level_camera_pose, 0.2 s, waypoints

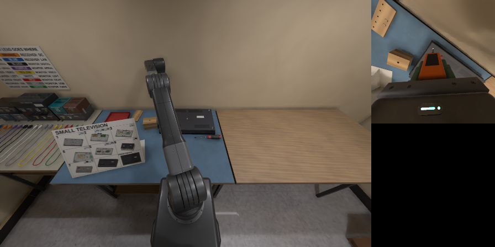R -178 536 880, 0 100 0, 77 0 64, 42. Base. Head 0 45. Camera 757, 0 71 71, 100 0 0
R456634470500600500577500564042 B500500500 E500500

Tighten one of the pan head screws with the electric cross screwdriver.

R456635470500600500577500564032
